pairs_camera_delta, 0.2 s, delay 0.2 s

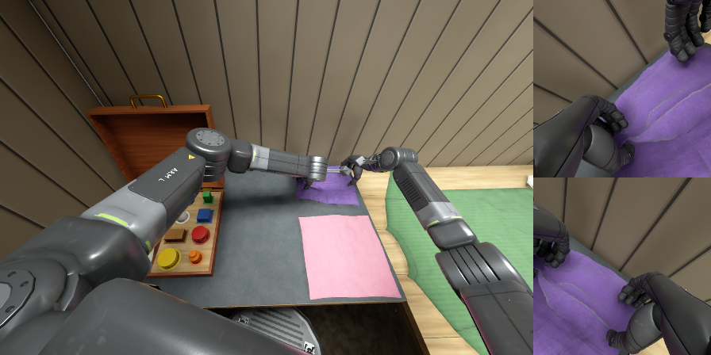R 318 -1 749, -15 66 73, -16 -75 64, 50, tips 15 14 124, 21 79 125, 4 79 125, -12 80 121, -28 82 109. L 158 23 766, 0 65 76, -2 76 -65, 28, tips 15 -26 123, 21 -68 125, 4 -69 125, -12 -65 122, -28 -67 110. Base. Head 18 48. Camera 1428, -1 -66 -75

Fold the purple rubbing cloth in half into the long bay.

R: position x=+0 y=+0 z=+0 grip=-1 thumb thumb_x=+0 thumb_y=-1 thumb_z=+0 index index_x=+0 index_y=+0 index_z=+0 middle middle_x=+0 middle_y=+0 middle_z=+0 ring ring_x=+0 ring_y=+0 ring_z=+0 little little_x=+0 little_y=+0 little_z=+0 | L: position x=-1 y=+5 z=+2 rotation rx=-0.3 ry=-0.1 rz=+0.2 grip=-11 thumb thumb_x=+0 thumb_y=-5 thumb_z=+0 index index_x=+0 index_y=+8 index_z=-1 middle middle_x=+0 middle_y=+4 middle_z=+0 ring ring_x=+0 ring_y=+5 ring_z=+0 little little_x=+0 little_y=+4 little_z=+0 | base forward=+0 left=+0 turn_left=+0.0
